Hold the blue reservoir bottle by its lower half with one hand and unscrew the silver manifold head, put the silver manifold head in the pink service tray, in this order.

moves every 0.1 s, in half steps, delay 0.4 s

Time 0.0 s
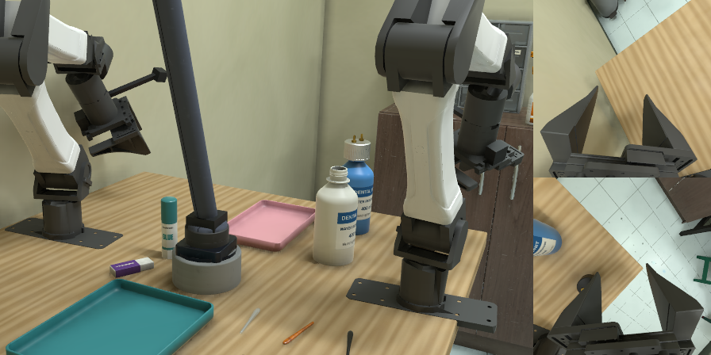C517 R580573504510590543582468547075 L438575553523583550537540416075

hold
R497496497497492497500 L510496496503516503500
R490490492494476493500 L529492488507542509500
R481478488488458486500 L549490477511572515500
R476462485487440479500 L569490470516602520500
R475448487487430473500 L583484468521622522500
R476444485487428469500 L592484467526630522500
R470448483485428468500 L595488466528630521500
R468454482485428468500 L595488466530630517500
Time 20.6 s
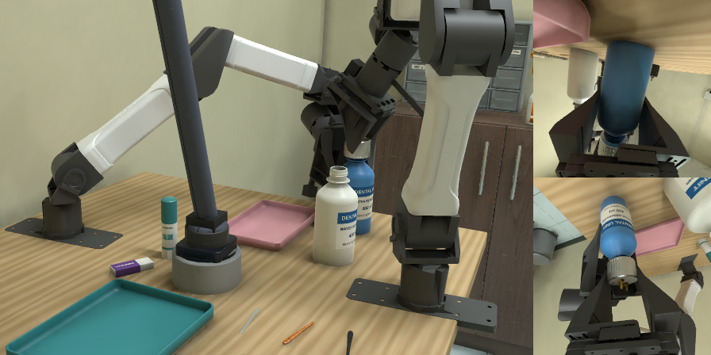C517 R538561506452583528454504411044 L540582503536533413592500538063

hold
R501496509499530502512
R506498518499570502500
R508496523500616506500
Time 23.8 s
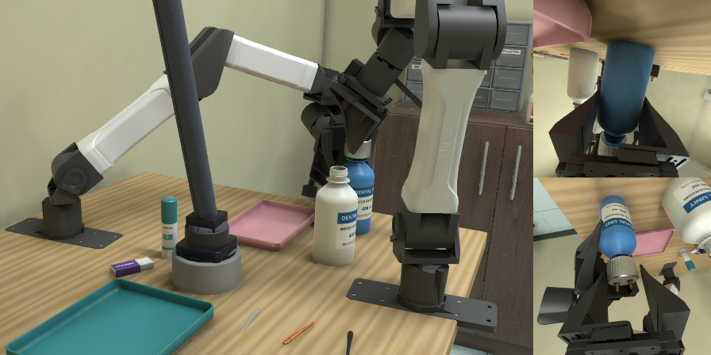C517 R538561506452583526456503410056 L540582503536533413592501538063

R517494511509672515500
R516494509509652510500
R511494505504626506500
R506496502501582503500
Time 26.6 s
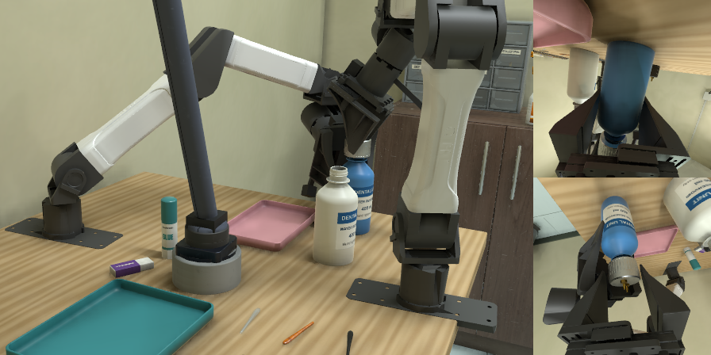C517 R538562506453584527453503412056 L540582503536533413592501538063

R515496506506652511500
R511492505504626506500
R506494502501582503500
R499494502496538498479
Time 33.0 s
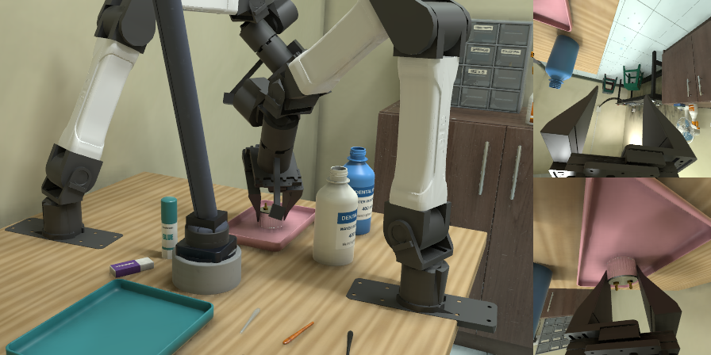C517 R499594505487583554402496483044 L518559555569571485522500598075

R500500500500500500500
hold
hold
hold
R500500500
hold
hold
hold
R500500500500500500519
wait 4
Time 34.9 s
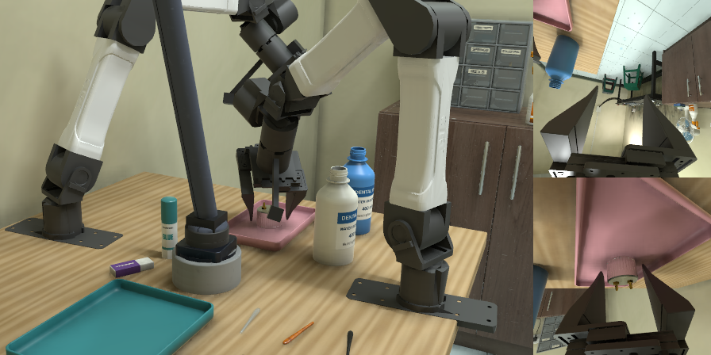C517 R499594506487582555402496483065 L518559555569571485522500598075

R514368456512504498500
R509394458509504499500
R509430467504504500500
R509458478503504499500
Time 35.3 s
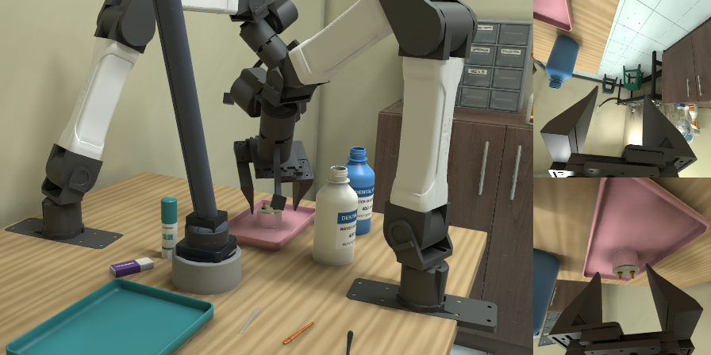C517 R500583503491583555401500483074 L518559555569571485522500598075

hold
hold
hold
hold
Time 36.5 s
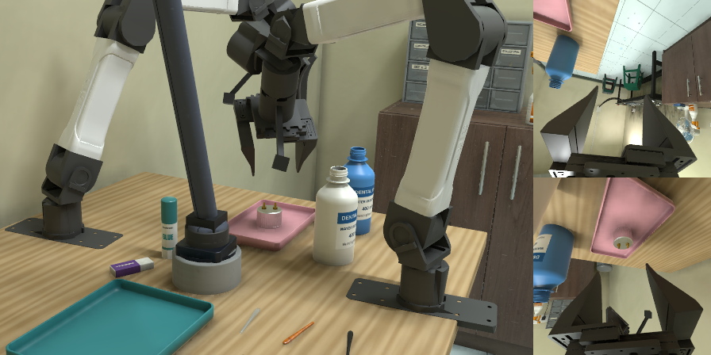C517 R501569497491581558401501483074 L518559555569571485522500598075

hold
hold
hold
hold
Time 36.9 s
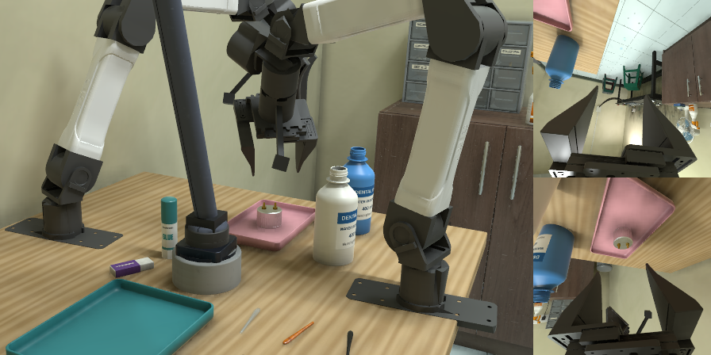C517 R501569497491581558401501483074 L518559555569571485522500598075

done
